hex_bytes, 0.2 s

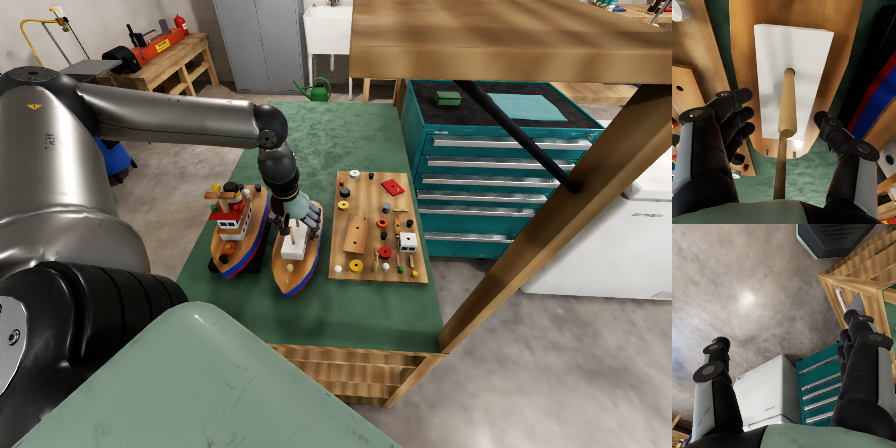R 509 332 -19, 0 100 0, -84 -1 54, 126, tips 0 -75 145, 23 74 147, 0 74 147, -23 74 147. L -105 541 467, 5 99 14, -99 4 9, 71, tips 0 45 145, 23 -43 147, 0 -43 147, -23 -43 147. Base. Head 33 48. Camera 1466, 0 75 66, 100 0 0

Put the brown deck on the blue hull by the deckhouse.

8008008008008008000008008008008008008008008008008008008007F28037938008008006D3800800800800800800800800800800800800800800800800800
